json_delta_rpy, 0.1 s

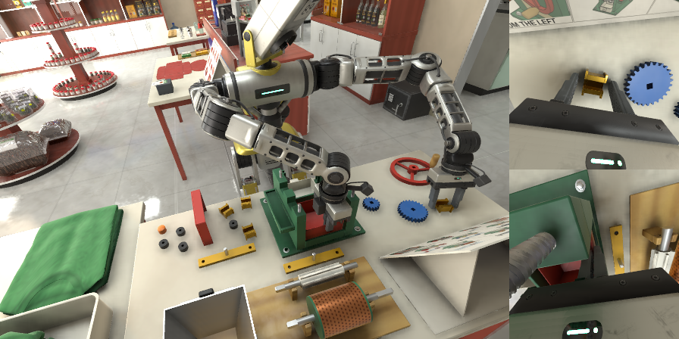R 482 44 72, 0 -1 -100, 100 4 0, 2. L 472 438 17, 20 -6 -98, -27 -96 0, 56. Base. Camera 885 -193 661, -77 10 -63, 21 97 -11

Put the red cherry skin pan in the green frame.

{"right": {"position": {"x": 0.3, "y": -0.1, "z": -3.0}, "grip": 0.00}}
